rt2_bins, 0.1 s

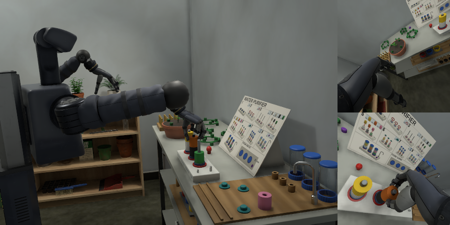R 590 -168 129, 1 0 -100, 80 -60 1, 33, tips 15 20 124, 24 68 125, 6 67 125, -10 43 56, -22 42 51. L 404 378 313, 0 0 -100, -98 18 0, 96, tips 15 12 123, 21 -106 124, 4 -106 125, -13 -107 122, -28 -104 102. Base. Camera -161 -1179 502, 51 83 -20, 84 -53 -5

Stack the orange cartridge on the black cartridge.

0 128 128 129 128 128 127 160 128 127 128 128 129 128 128 129 128 128 128 128 128 128 128 128 128 128 128 128 128 0 128 128 128 128 128 128 128 128 128 128 128 128 128 128 128 128 128 128
